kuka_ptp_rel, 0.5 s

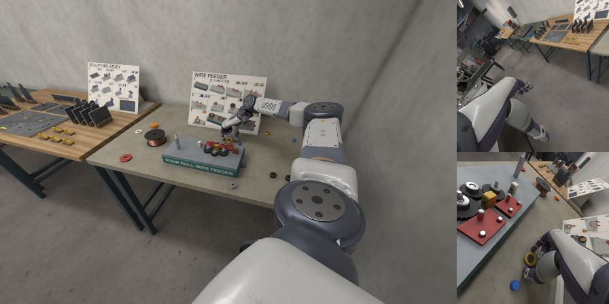R joints 80 84 -92 63 126 -54 -57, 500 -640 17, 0 0 -100, 93 38 0, 25, tips 15 20 124, 15 75 126, 6 44 74, -10 40 66, -21 39 59. L joints 154 39 -110 52 108 -100 11, 515 366 574, 0 0 -100, -100 0 0, 96, tips 15 12 123, 21 -106 124, 4 -106 125, -13 -107 122, -28 -104 102. Torso joints 636. Base. Head -55 40. Camera 100 -69 508, 45 -63 -64, -81 -58 0

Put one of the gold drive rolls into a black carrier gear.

R: PTP_REL {A1 -0.11, A2 -0.10, A3 -0.02, A4 -0.15, A5 0.14, A6 0.06, A7 -0.14}
R: GRIP(15.9)
R: SET_thumb({thumb_x -0.2, thumb_y 4.9, thumb_z 0.0})
R: SET_index({index_x -0.6, index_y -6.0, index_z 0.0})
